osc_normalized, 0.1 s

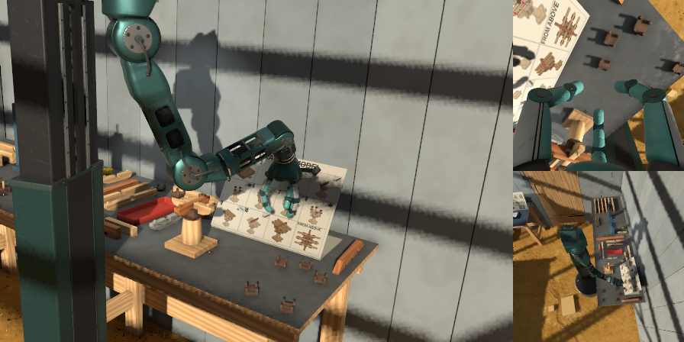R 404 295 180, -1 0 -100, -24 -97 0, 55, tips 0 -36 153, 31 18 153, -30 18 153. Base. Camera 591 -1051 696, -19 94 -29, 97 22 7

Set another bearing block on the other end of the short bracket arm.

[0.122, -0.010, -0.081, 0.009, -0.006, -0.107, 0.26, 0.000, 0.000, 0.000, 0.000, 0.000, 0.000, 0.000, 0.000, 0.000, 0.000, 0.000, 0.000]
